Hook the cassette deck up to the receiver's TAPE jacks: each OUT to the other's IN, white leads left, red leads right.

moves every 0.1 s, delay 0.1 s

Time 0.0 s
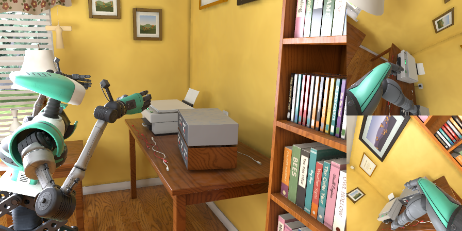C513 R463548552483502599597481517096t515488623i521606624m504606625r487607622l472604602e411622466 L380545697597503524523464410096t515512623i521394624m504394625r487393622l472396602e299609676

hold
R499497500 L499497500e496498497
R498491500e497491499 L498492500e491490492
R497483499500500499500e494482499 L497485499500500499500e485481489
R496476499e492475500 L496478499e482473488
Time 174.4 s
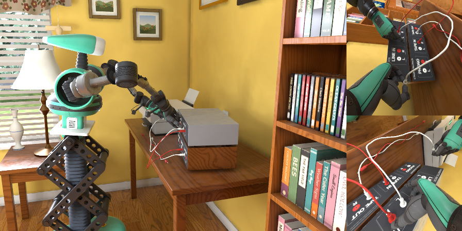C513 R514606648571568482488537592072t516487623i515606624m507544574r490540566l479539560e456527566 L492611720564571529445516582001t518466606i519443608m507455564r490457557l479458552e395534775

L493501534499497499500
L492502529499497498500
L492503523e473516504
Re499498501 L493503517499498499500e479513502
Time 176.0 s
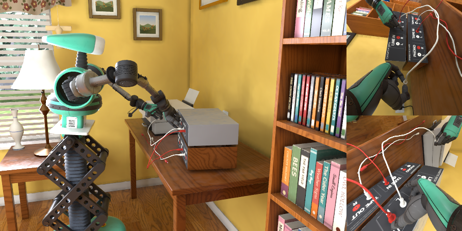C513 R514606648571568482488537592072t516487623i515606624m507544574r490540566l479539560e456526566 L484619736568568528443525578001t518466606i519443608m507455564r490457557l479458552e375548778

L501508487499502499500
L502509484499503498500e493534496
L503508478498504498500e495538494
L505509472498505498500e501536493
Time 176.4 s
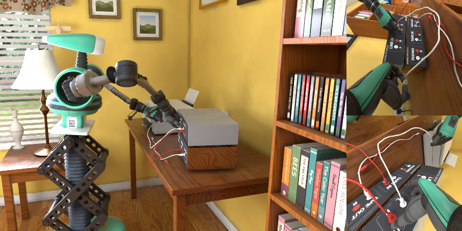C513 R514606648571568482488537592072t516487623i515606624m507544574r490540566l479539560e456527566 L484623731569567525446526580001t518466606i519443608m507455564r490457557l479458552e372561776

L508505467498506498500e508530493
L507504465499506498500t501495498
L506504465498507499500t501494497i500505497m500500499
L506502465498508499500t501493497i501506497r500500499
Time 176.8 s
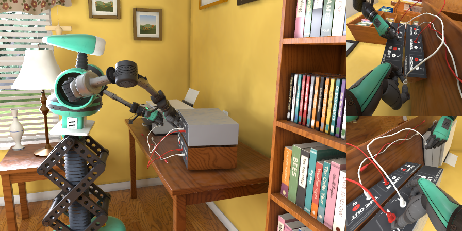C513 R514606648571568482488537592072t516487623i515606624m507544574r490540566l479539560e456527566 L488625715573566517454530584001t518466606i518443608m507455564r490457557l479458552e377572773

L505500466499508499500i501507496l500500499
L504499467499507499500t501491496m500500499
L504499469499507499500i502508495
L503499472498507499500
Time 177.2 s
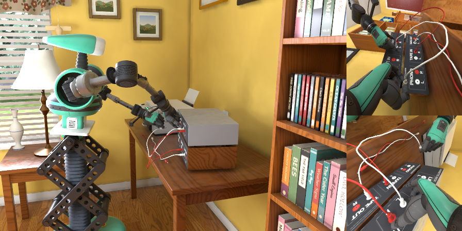C513 R514606648571568482488537592072t516487623i515606624m507544574r490540566l479539560e456527566 L489626702575566509462531587001t518466607i518443608m507455563r490457556l478458551e384577771

L502498475498506499500t501493497i501506497
L501498479499505500500t501494497i500505497
L501498482499505500500t501496498i500504498
L501498486499504500500m500500501l500500501
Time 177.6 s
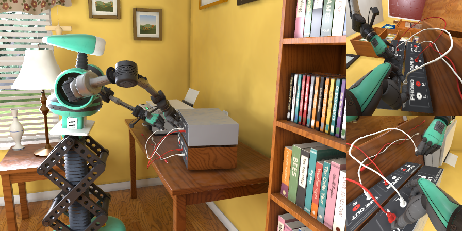C513 R514606648571568482488537592072t516487623i515606624m507544574r490540566l479539560e456527566 L490625692576565502470533589001t518466607i518443608m507455563r490457556l478458551e389579769

L500499490500503500500r500500501e508498499
L500498494e505497500
Le502499500
hold
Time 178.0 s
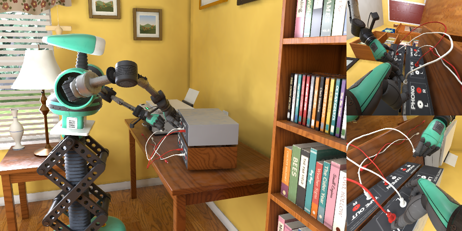C513 R514606648571568482488537592072t516487623i515606624m507544574r490540566l479539560e456527566 L491624688576565499473533590001t518466607i518443608m507455564r490457557l478458552e391579769

hold
hold
R499497501t499507502i500499501 L501501497499501499500
R497494501t500513502i500493502 L503504494498502499500
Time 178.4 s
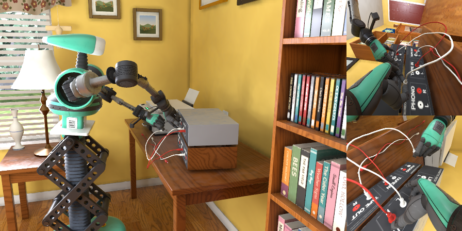C513 R514606649571568482488537592071t515489623i515606624m507544574r490540566l479539560e456527566 L491625688576565498473534590001t518466607i518443608m507455564r490457557l478458552e391579769

R494488502t500515501i500489502 L506508488498503498500
R492483502501501500500t500512496i500488500 L509510483497504498500
R490479497504503501500t500510491i500494499 L513514476496505497500
R487478490506506501500t500512483i500497497 L517517472495506496500
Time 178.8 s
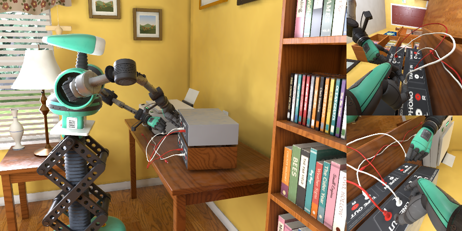C513 R510599648570569482490534594043t516509618i515590626m507544574r490540566l479539560e454524563 L495630679578562490481539590001t518466607i518443608m507455564r490457557l478458552e394586764

R487478483508508501500t501509486i500494490 L521519472495507496500
R488482481508508501500t501511491i501489482e483498474 L525518476495506497500t500495497
R491486482507507502500t501510497i501490485e484499477 L526514483497504498500t500494497i501505497r500500499
R493490486505505502500t501509499i501491492e487500482 L523510490498502498500t500493496i501506496m500500499
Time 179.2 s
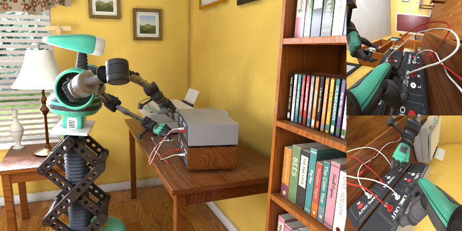C513 R505592641567572483500524597023t517522607i516577609m507544574r490540566l479539560e447523553 L505637670579558481489545589001t518466607i518443608m507455564r490457557l478458552e403594754

R495492491504504501500t500503499i501490498 L517506496499501499500t501492496i502507496l500500499
R496495494t500499500i501494500 L510504498t500493497i501506497
R498497497501501500500i501495500 L505502500t500496498i500504498
Rt500499500i500496500 Li500504498m500500501l501500500
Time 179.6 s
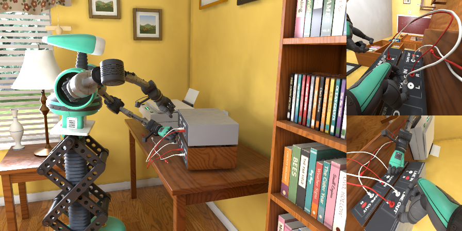C513 R504590639567573483502521598018t517523607i517568608m507544574r490540566l479539560e444524549 L509639669580557480490545589001t518466606i518443608m507455563r490457556l478458551e407595751

Rt500503500 L501500500l501500501
R500500500t500504500 Lr500500501
Rt500501500
Rt500502499i501496499m500500499r500500499l500500499
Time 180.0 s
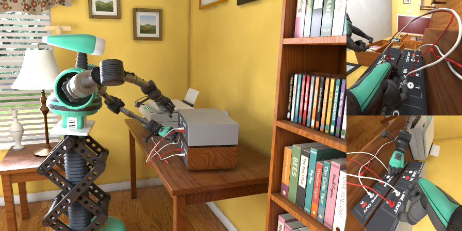C513 R504590639567573483502521598014t517526606i517566608m507544574r490540566l479539560e444524549 L509639669579557480490545588001t518466606i518443608m507455564r490457557l478458552e407595751

Rt500499500i500499500m499500500r499500500l501500500
Rt500503499i500497499m500500499r500500499l500500499
Rt500501500i499502500m500500501r500500501l500500501
Ri500502500 L499501499
L499503498500501502500
L500505495499501503500
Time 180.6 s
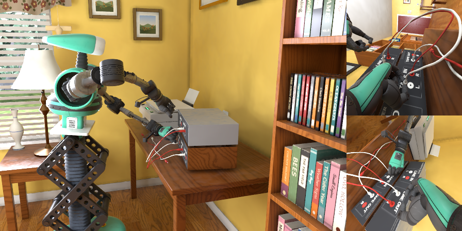C513 R504590639567573483502521598012t517528606i518565607m506544574r490540566l478539560e444524549 L509639669579557480490545589001t518466606i518443608m507455564r490457557l478458552e408595751

L501506493499501504500
L500508491499501505500
L500508492500501505500
L502505495500500504500
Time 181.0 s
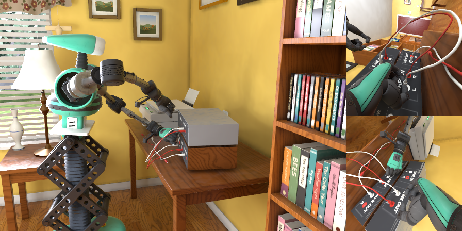C513 R504590639567573483502521598012t517528606i518566607m506544575r490540566l478539560e444524549 L509642666575562478488546588001t518466606i518443608m507455564r490457557l478458552e411594749

L504503498500500502500
L504501499
L503500500
L503499500
